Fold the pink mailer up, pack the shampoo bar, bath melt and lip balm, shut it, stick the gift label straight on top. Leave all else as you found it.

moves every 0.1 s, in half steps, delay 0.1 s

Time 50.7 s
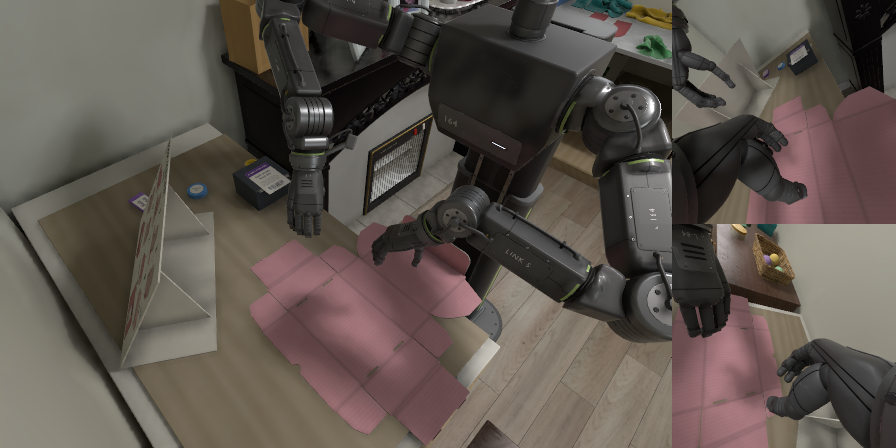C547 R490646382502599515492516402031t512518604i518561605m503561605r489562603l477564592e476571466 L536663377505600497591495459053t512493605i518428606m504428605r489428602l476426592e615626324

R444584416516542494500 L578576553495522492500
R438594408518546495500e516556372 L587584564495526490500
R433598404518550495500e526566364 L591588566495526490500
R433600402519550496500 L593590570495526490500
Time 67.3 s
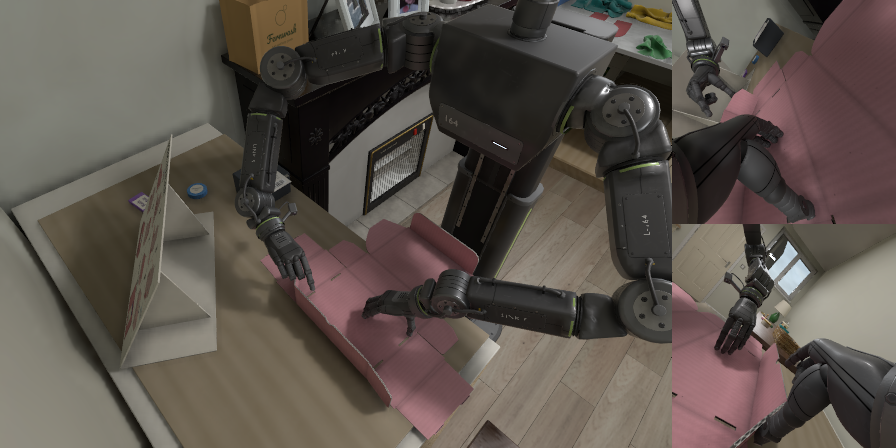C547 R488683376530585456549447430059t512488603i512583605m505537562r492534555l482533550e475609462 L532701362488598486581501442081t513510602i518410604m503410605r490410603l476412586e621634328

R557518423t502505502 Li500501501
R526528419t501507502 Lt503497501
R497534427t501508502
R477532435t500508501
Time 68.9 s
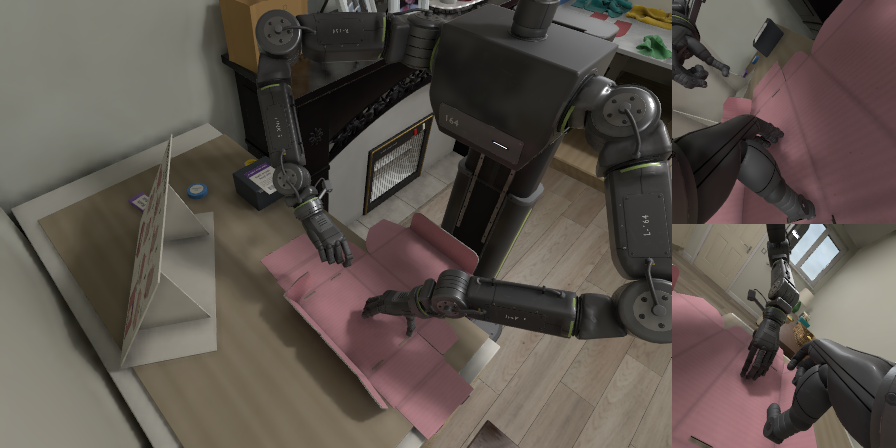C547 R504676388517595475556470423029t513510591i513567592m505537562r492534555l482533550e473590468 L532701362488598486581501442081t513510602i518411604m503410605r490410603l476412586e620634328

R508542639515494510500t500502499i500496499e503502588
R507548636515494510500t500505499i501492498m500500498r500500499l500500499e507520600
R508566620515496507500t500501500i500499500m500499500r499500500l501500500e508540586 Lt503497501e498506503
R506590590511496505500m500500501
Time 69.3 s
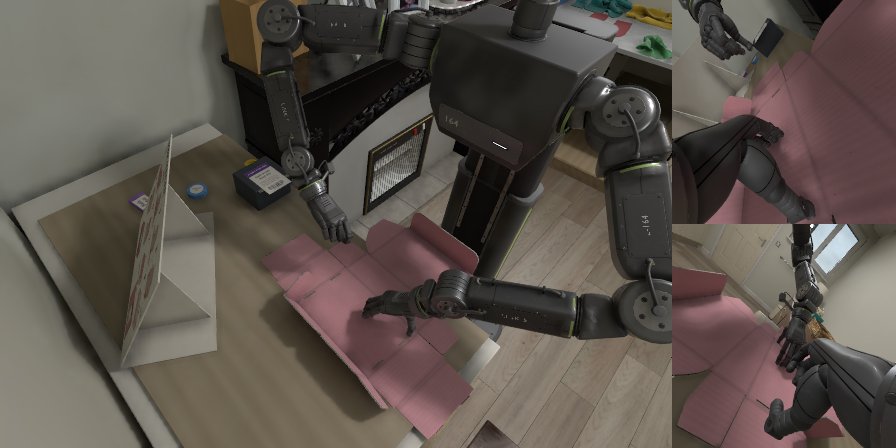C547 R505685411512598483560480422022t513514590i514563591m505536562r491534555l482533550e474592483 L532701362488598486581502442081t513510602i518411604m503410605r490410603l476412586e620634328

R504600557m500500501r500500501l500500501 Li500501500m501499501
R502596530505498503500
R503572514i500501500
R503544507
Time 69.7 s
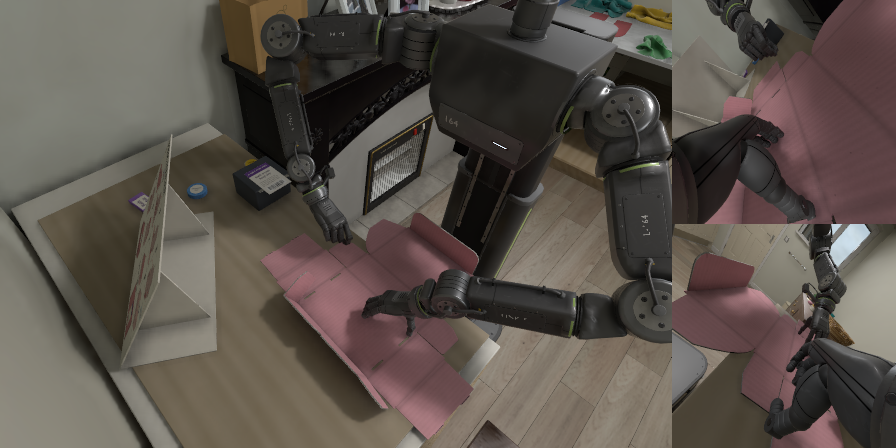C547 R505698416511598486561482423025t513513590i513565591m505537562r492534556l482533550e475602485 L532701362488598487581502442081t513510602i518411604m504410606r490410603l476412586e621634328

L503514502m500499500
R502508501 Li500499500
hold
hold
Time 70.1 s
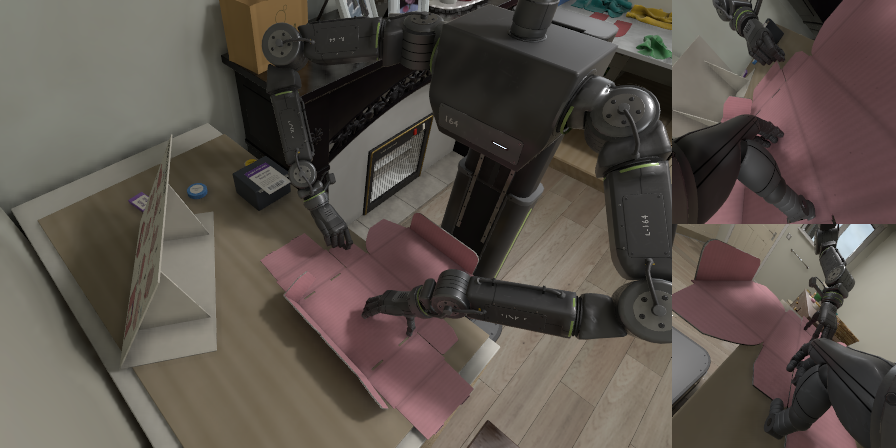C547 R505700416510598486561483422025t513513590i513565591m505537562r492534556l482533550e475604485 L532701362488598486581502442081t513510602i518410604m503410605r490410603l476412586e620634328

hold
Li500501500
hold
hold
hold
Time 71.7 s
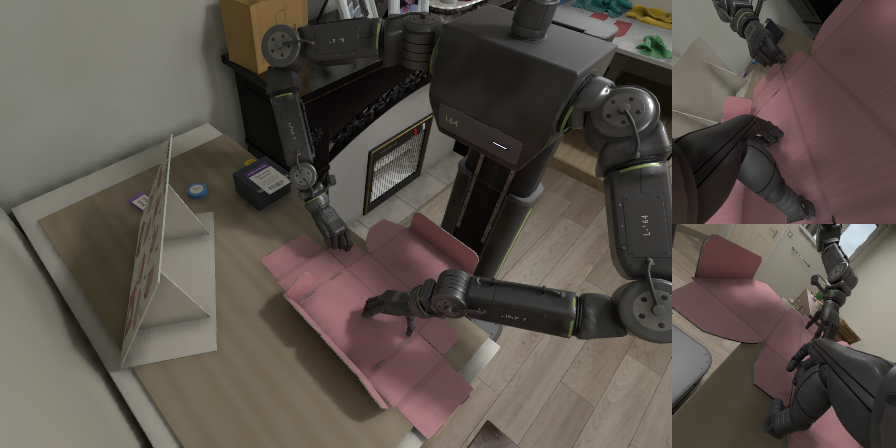C547 R505702416509599488561485422025t513513590i513565591m505537562r492534556l482533550e474605483 L532701362488598486581502442081t513510602i518411604m503410605r490410603l476412586e620634328

R508522491
R513512487 Li500501500
R514506485
R515506484t501500500
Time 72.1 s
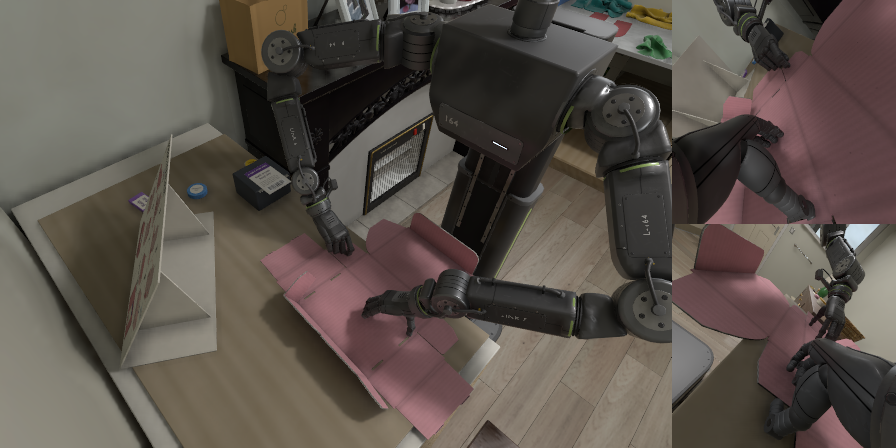C547 R507704415508599489561486422026t512513590i513565591m505537562r492534556l482533550e474607480 L532701362488598486581502442081t513510602i518411604m503410605r490410603l476412586e620634328

R511504486495500497500
R508500491491500492500 Lm501499501
R506496494488500490500t501502500 Li500502501
R505490496488500490500 Li500500501
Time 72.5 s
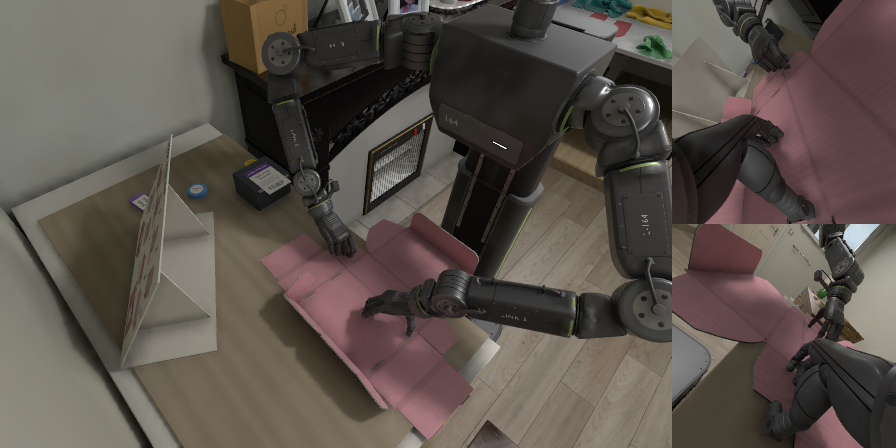C547 R507704413510599486561483422028t513511591i513565591m505537562r492534556l482533550e475608481 L532701362488598486581502442081t513510602i518411604m503411605r490410603l476412586e621634328

R506482494488500490500
R509472494488500490500t501504499 Li500499500m501499500
R511464490489500491500t501505498
R513460487t501507498
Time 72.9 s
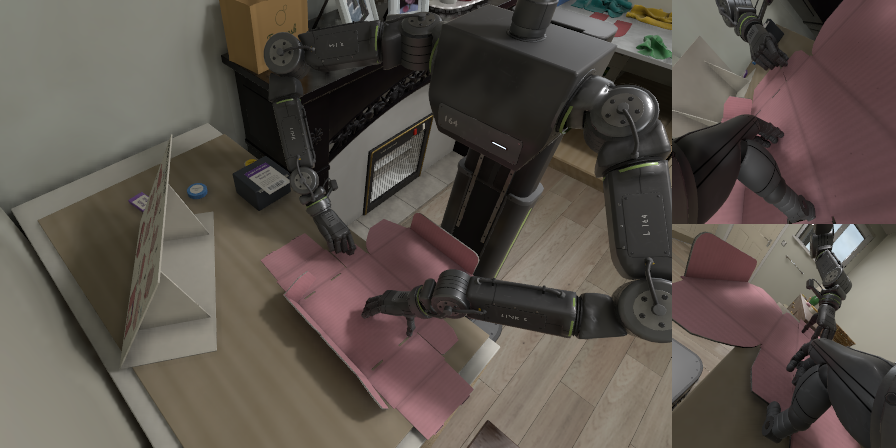C547 R508700413516597480559475424029t515510592i513565591m505537562r492534556l482533550e476609486 L532701362488598486581502442081t513511602i518411604m504411605r490410603l476412586e621634328

R516458482492500495500
R520460477493500496500t500507497
R523462475493498496500t499508497 Lm501497501
R523464475493498496500
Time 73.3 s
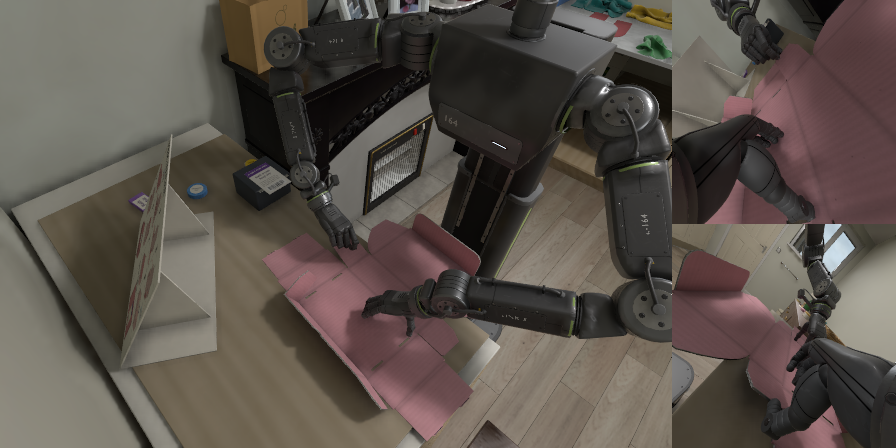C547 R510693411517596477559471425025t516513590i513565591m505537562r492534556l482533550e476607487 L532701362488598486581502442081t512510602i518411604m503412605r490410603l476412586e621634328

R515466484494498494500
R504472498494500494500t498504499 Lm501496500
R486490517491500492500 Lm501495500
R473504535489500491500
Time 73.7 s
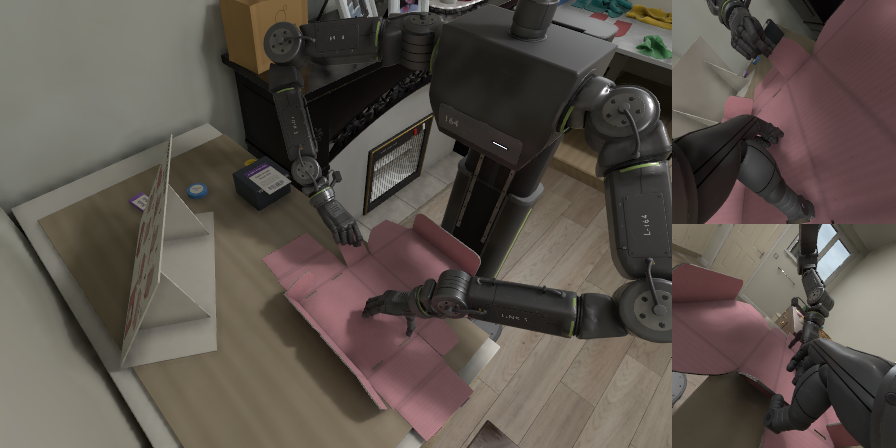C547 R511690409520595475559468426021t514517589i513565591m505537562r492534556l482533550e476605489 L532701362488598487581502442081t513509602i518411604m504411606r490410603l476412586e621634328

R473510535491500492500t498500500
R480508523493500496500t499497501
Rt500496502
Lm501495499
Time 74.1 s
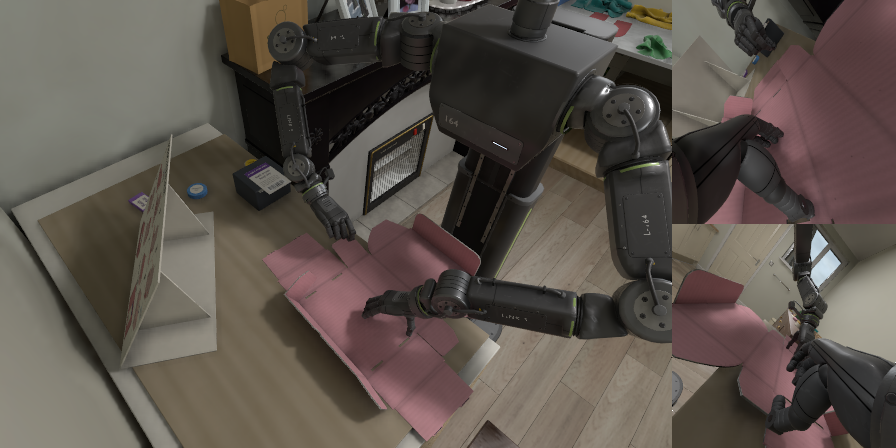C547 R507691414523593471558463427023t513515590i513565591m505537562r492534556l482533550e478608494 L532701362488598486581502442081t513509602i518411604m504411606r490410603l476412586e621634328

hold
Rt500499500
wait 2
Lm500499500
hold
Lm500500501
hold
Li500501500m500501501
hold
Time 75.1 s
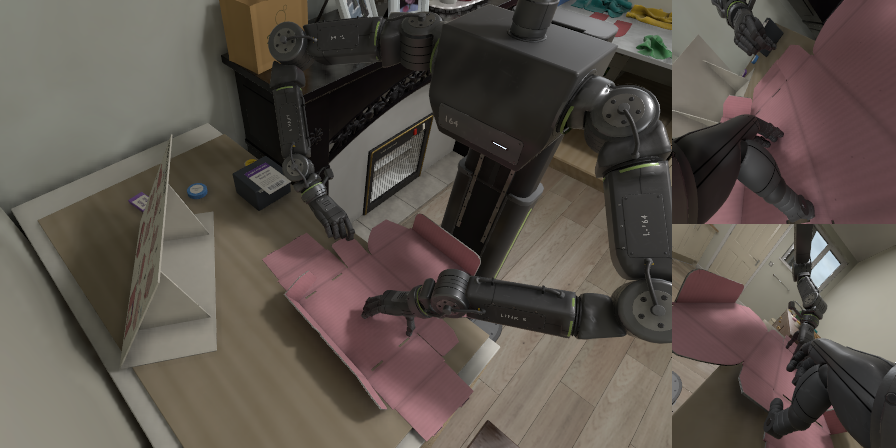C547 R507691414523593470558463427025t513513590i513565591m505537562r492534556l482533550e478608495 L532701362488598486581501442081t513510602i518411604m504408605r490410603l476412586e620634328

Lm500502500
hold
hold
Lm500502501
R503506499 Lm500503501
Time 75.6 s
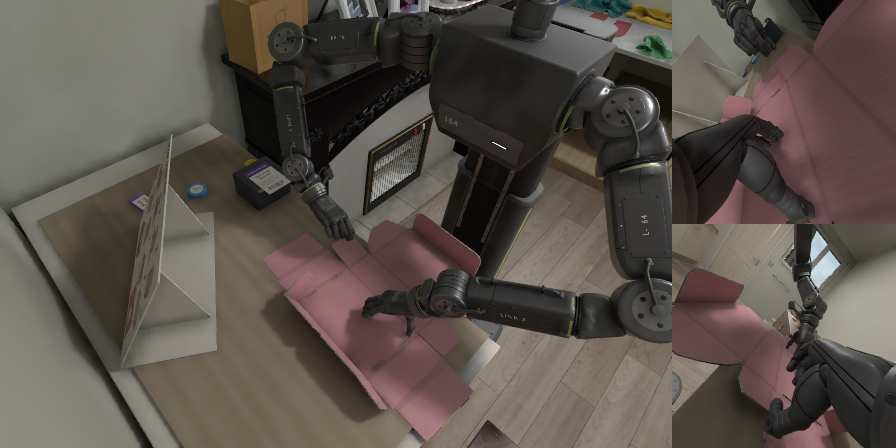C547 R507691414523593470558463427025t513513590i513565591m505537562r492534556l482533550e478608495 L532701362489598486581501442081t512510602i517411604m503409605r490410603l476412586e620634328

R502520501498502499500
R502534504497502498500
R502544504 Lm500504501
R502548504497502498500 Lm500504502
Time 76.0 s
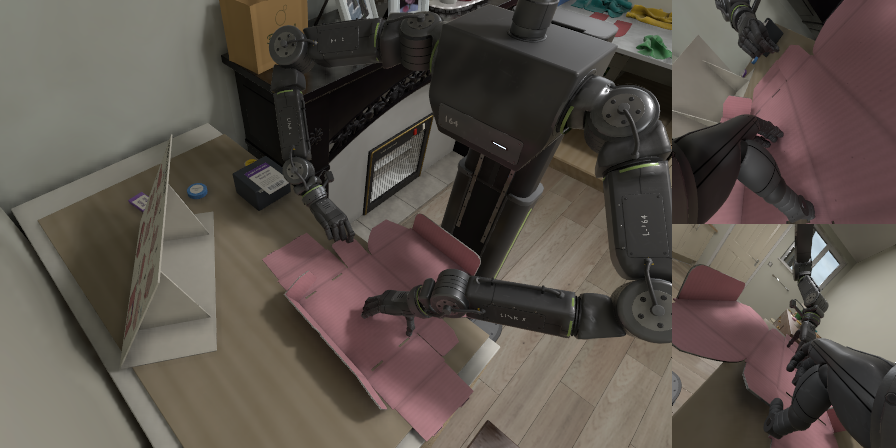C547 R507695414524592469557461427025t513513590i513565591m505537562r492534556l482533550e478611494 L532701362489598486581501442081t512510602i517411604m503409605r490410603l476412586e620634328

R506548499497502498500 Li501502501
R512536493497502498500 Li501503501m500505502
R518514483 Li500504501
R525486473502502501500 Li500504501
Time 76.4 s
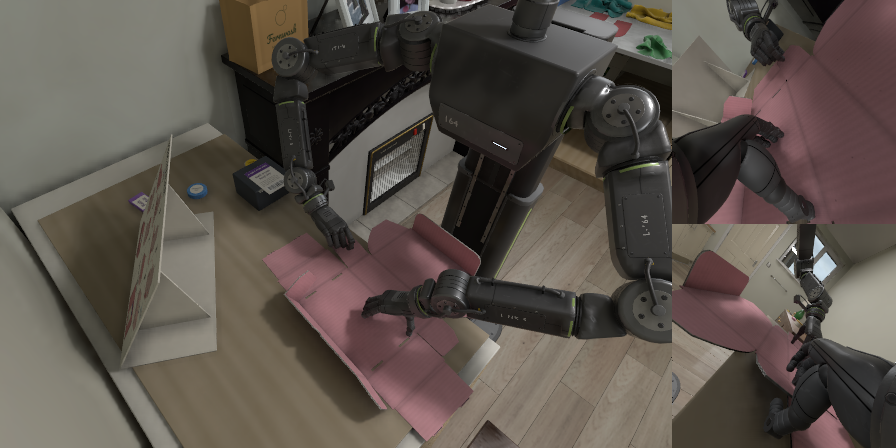C547 R509701413525591468556459427025t513513590i513565591m505537562r492534556l482533550e479617493 L532701362488598486581502442081t512510602i518412604m503409605r490410603l476412586e620634328

R534456458508502505500 Li500504501m500505501
R546442444516500513500 Li500505501
R557444430522500517500 Li500506502m500505501
R564462423526500519500 Li500508502
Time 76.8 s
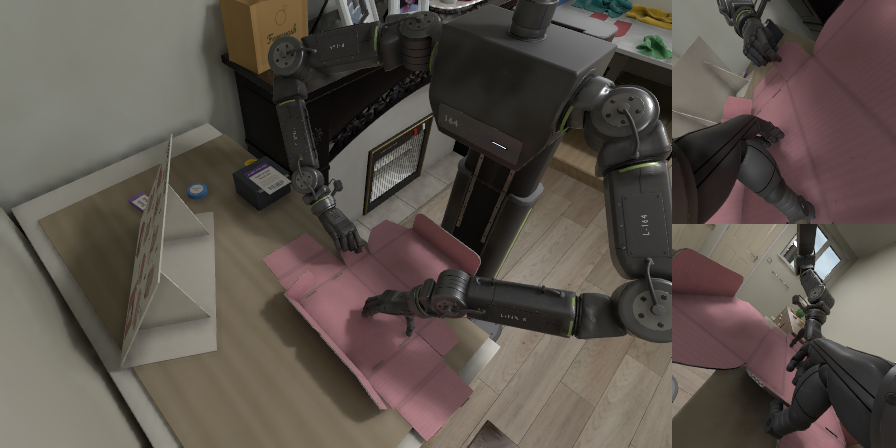C547 R515694406520594473557466425026t513513590i513565591m505537562r492534556l482533550e476611485 L532701362488598487581502441081t512511602i518413604m503410605r490410603l476412586e620634328

R567488419 Lm501505501
R563512424
R555534438504500505500 Li500509502m501506501
R544548450
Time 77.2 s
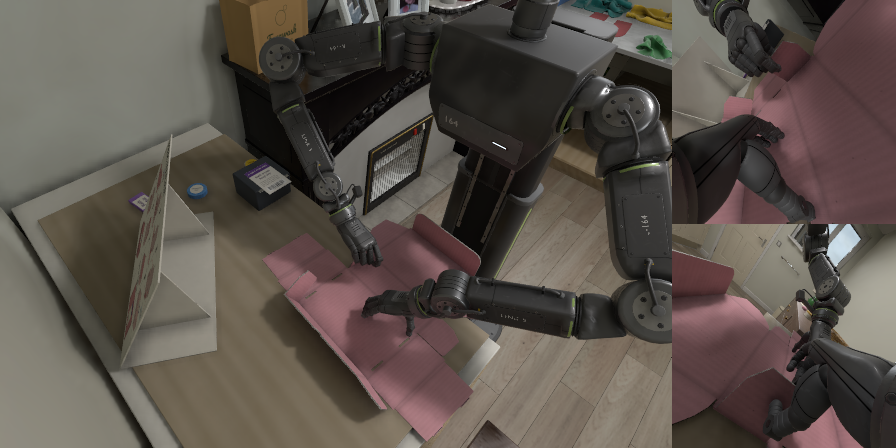C547 R525695394514597482559477422026t513512591i513565591m505537563r492534556l482533550e474608467 L532701362488598487581502441081t512511602i518413605m503410605r490410603l476412586e620634328

R531554463502500504500 Li500510502
R522548474t500501500
R513534484t500501500 Li500511503
R508510491503500502500
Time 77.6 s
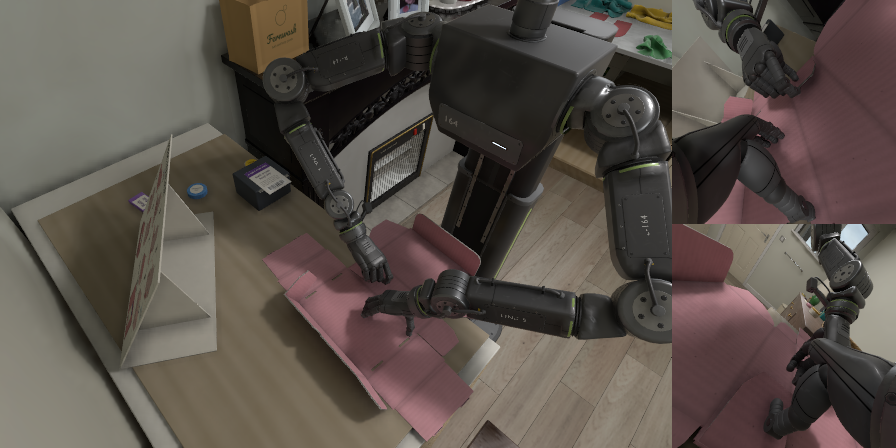C547 R528701390513598483559478422025t513513590i513565591m505537562r492534556l482533550e476614460 L532701362488598487581502442081t513511602i518414605m504411606r490410603l476412586e620634328

R508480491505500503500 Li500510502
R507454493505500503500
R497424505 Lm500504500
R484406525503500502500 Li500509502
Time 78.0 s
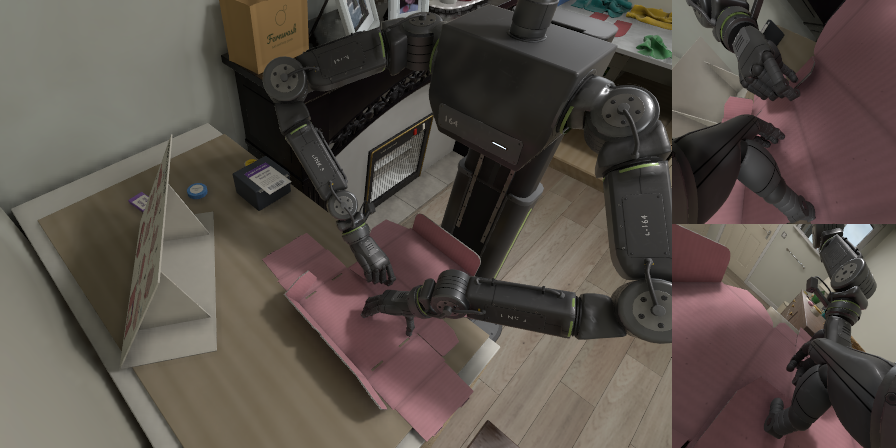C547 R528695389511598485559481422025t513514590i513565591m505537562r492534556l482533550e476608456 L532701362488598487581502442081t513511602i518414605m504413605r490410603l476412586e620634328

R471398538 Lm500503500
R453406546502500501500 Lm500501501
R425434547t500499500 Li500510502
R397464548 Lm500500501
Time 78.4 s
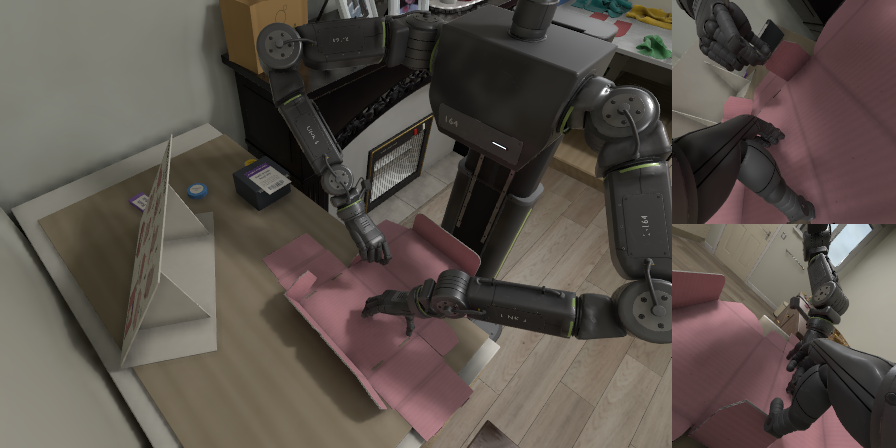C547 R522682395510598485559482422025t513514590i513565591m505537562r492534556l482533550e473592463 L532701362488598487581502442081t513510602i517415605m503413606r490410603l476412586e620634328

R376486548 Lm500499500
R367498547
R364508548e502498568 Lm500498500
R366520549e502524563
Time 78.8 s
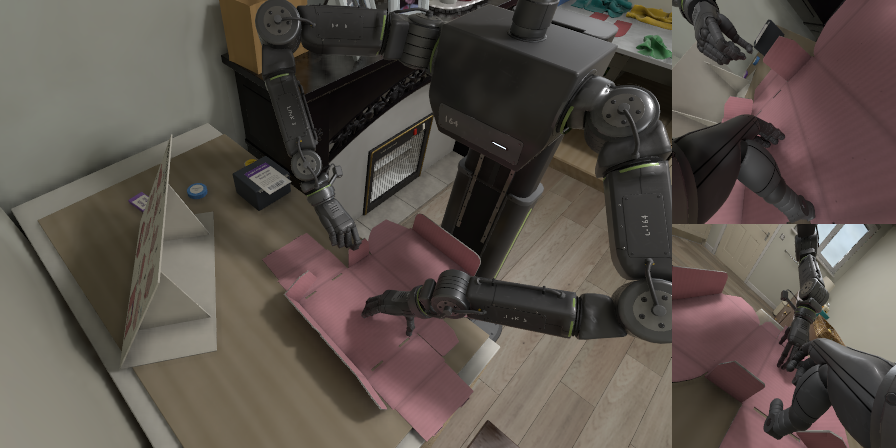C547 R503681402511598485559482422026t513513590i513565591m505537562r492534556l482533550e473588474 L532701362488598487581502442081t513510602i517415605m503413606r490410603l476412586e621634328

R372538551e504550564 Lm500497500e498504503
R378554552e506570556 Le498504503
R383566553e510584547
R393568552e509582530 Lm500498500
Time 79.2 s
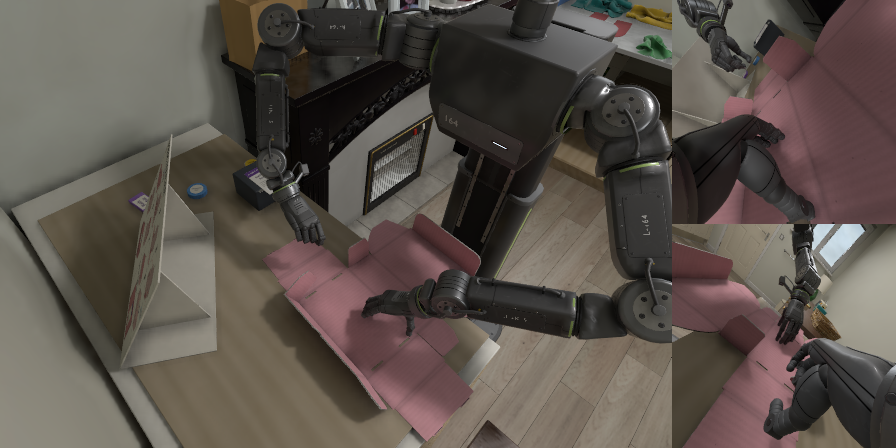C547 R484687409511598485560482422026t513513590i513565591m505537562r492534556l482533550e474597483 L532701362488598487581502442081t513510602i517415605m503410606r490410603l476412586e621634328

R409562546e509568515 Lm500500499
R431548536
R458530521 Lm500501500
R479514510
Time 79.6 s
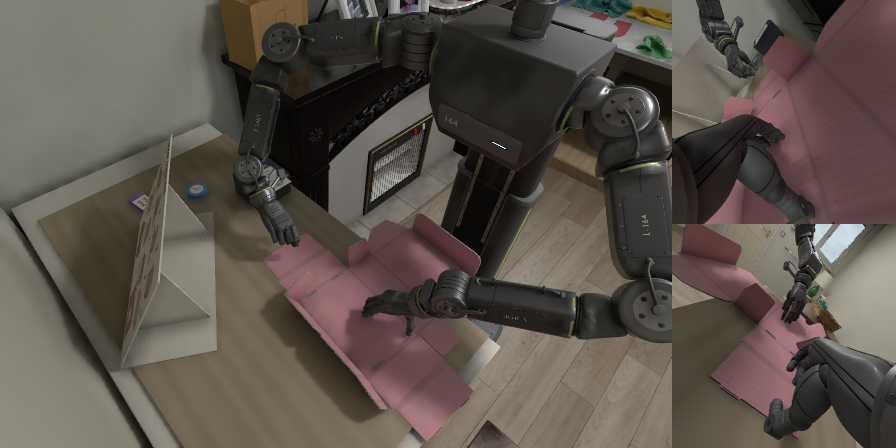C547 R472696415511598486560482422026t513513590i513565591m505537562r492534556l482533550e475606485 L532701362488598487581502441081t512510602i517415605m503410605r490410603l476412586e621634328

hold
hold
hold
hold
hold
Li501509502
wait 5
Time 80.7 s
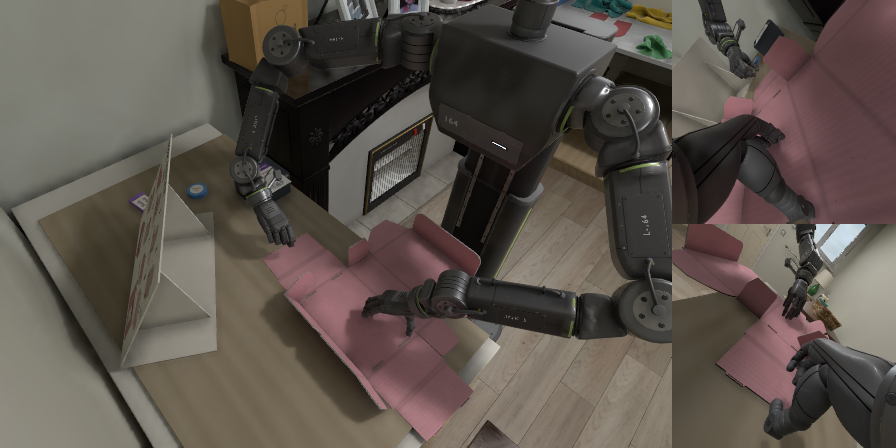C547 R471696416510598486560482422026t513513590i513565591m505537562r492534556l482533550e475606485 L532701362488598487581502442081t513510602i517415606m503411606r490410603l476412586e621634328

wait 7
Li501509502
hold
hold
hold
hold
hold
hold
Li501508502
hold
hold
Li502507501
hold
Li502506501
hold
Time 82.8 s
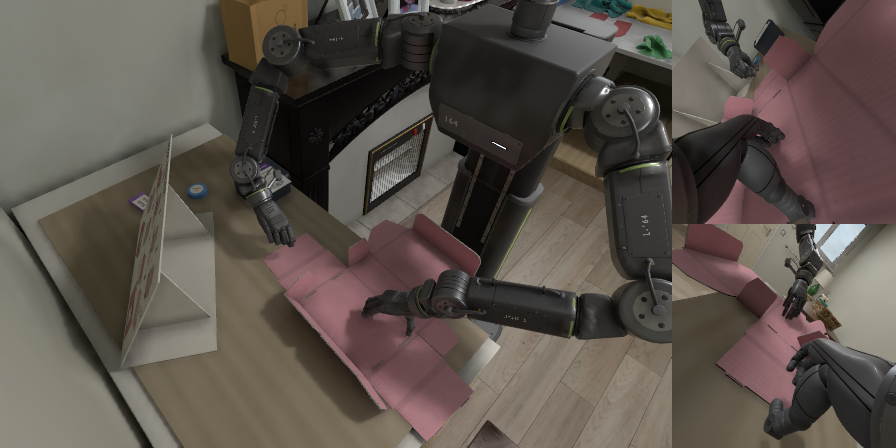C547 R471696416510598486560482422026t513513590i513565591m505537562r492534556l482533550e475606485 L532701362488598487581502442081t513510602i518415605m503411606r490410603l476412586e621634328

Li501508502
hold
hold
hold
Li501509502
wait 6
Li500509502
hold
hold
hold
hold
hold
R504522498503500502500
R505544496507500504500
R506552494
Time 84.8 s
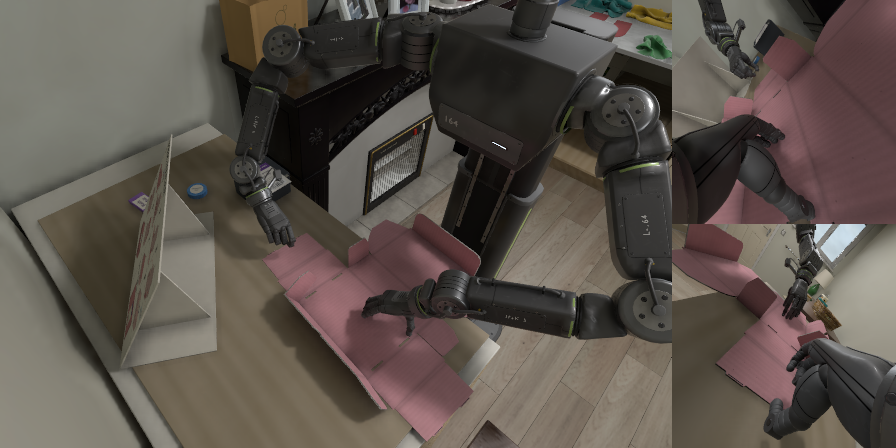C547 R471698416510599486560483422026t513513590i513565591m505537562r492534556l482533550e475608484 L532701362488598487581502442081t513510602i517415606m503411606r490410603l476412586e621634328

R507546493
R509528489
R513514484 Li501508502
R514506483
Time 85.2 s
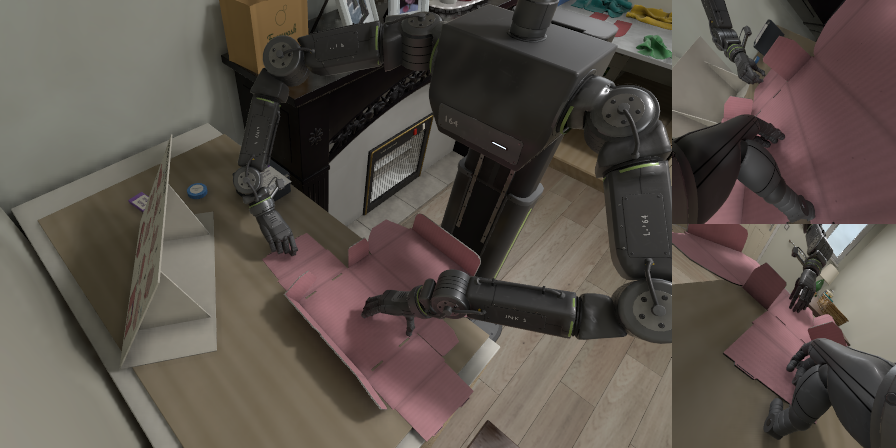C547 R472704414509599489560486421026t513513590i513565591m505537562r492534556l482533550e475611481 L532701362488598487581502442081t513510602i517415606m503411606r490410603l476412586e620634328

R515506484
R513504487495500497500t501501500 Li501507501
R510502492490500493500
R506496494488500490500 Li502506501
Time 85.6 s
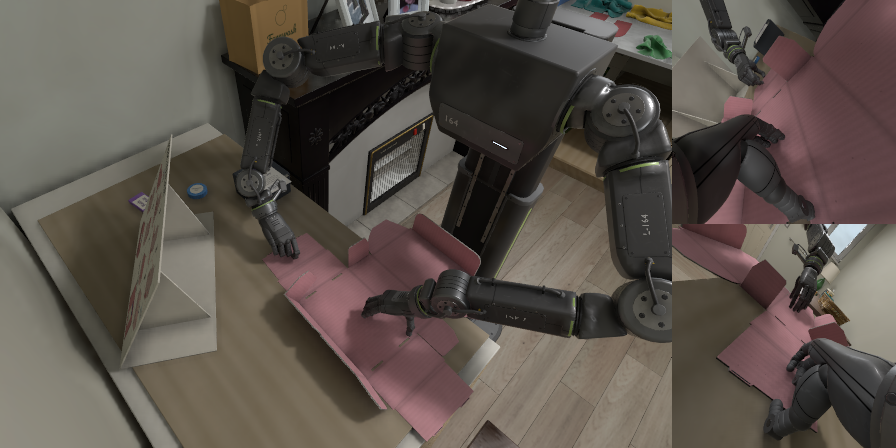C547 R473704413508599488560486421026t513512590i513565591m505537562r492534556l482533550e475611480 L532701362488598487581502442081t512510602i517415605m503411606r490410603l476412586e620634328

R505488496488500490500
R506480494488500490500t501502500 Li502507502
R509470494488500490500t500503499 Li501508502
R511460490487500491500t500504499
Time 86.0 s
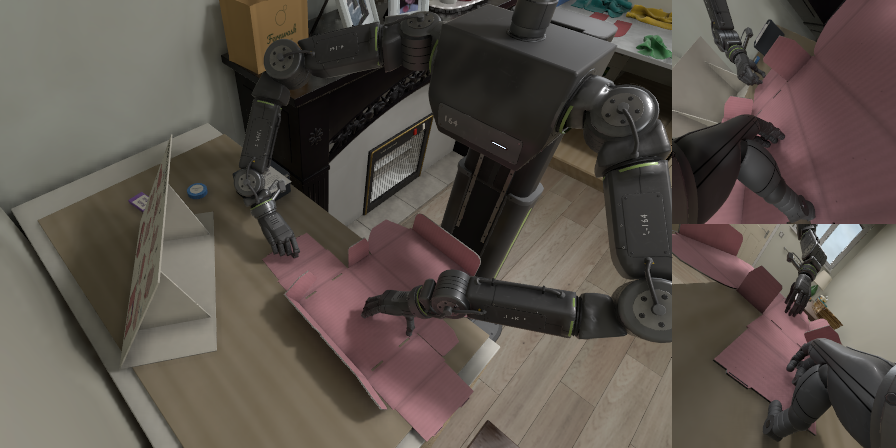C547 R473702412513598482559478422028t514511592i513565591m505537562r492534556l482533550e476612482 L532701362488598487581502442081t513510602i518415605m503411606r490410603l476412586e621634328

R513456487488500492500
R516454482490500493500t501506498
R520454480493500493500
R525448473493500493500t501508497
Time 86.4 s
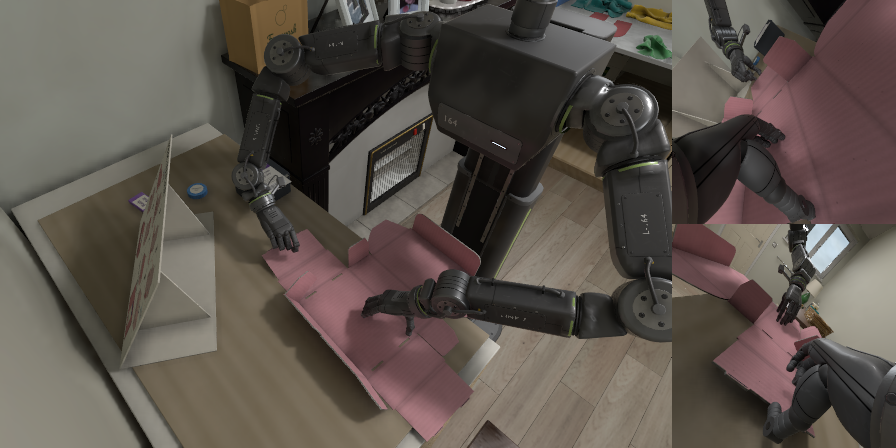C547 R474696411516596477558472423029t513510592i513565591m505537562r492534556l482533550e476610485 L532701362488598487581503442081t513510602i517417606m503411606r490410603l476412586e621634328

R530442469494498494500t502507497
R528434468493500496500t500499500
R530430465494500494500 Li502506501
R538428456
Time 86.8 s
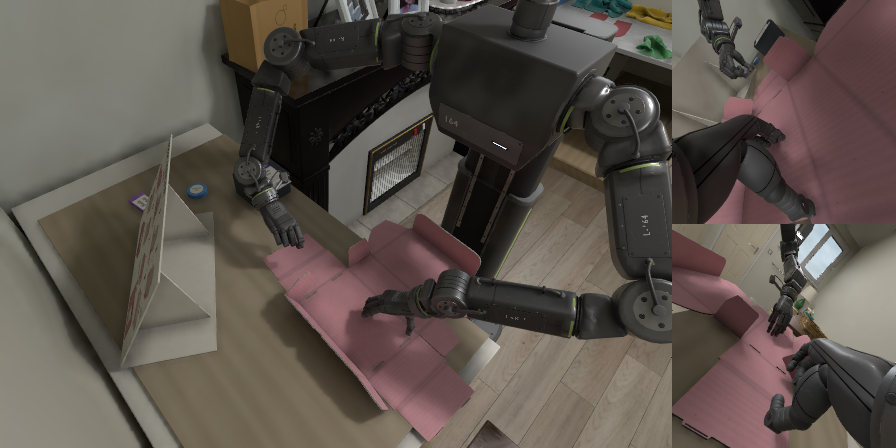C547 R479686406519594473557467425023t514515590i513565591m505537562r492534556l482533550e475606487 L532701362488598487581502442081t514509602i517416606m503411606r490410603l476412586e621634328

R545426446496500495500t499498501
R553432437
R557440430497500498500 Li501507502
R563452424
